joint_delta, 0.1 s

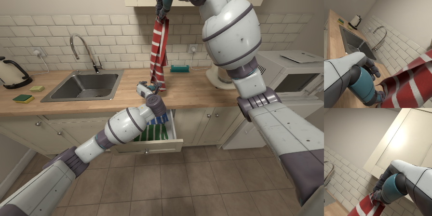R joints 91 27 -32 108 32 -71 30, 837 -56 1409, 66 25 -71, 67 25 70, 0, tips 21 47 154, 30 64 155, 6 62 155. L joints 65 22 -58 108 -28 -88 152, 824 22 1045, 91 -33 -25, -34 -94 0, 44, tips 21 -26 153, 30 -90 154, 6 -90 154. Torso joints 482. Base. Head -5 45. Camera 196 -7 1447, 70 -6 -71, -9 -100 0

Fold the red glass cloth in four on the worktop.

R499500500500500501500501t502518494i499489496m500495498 L503495501482502511503499t500500500i500500500m500500501 B500500500
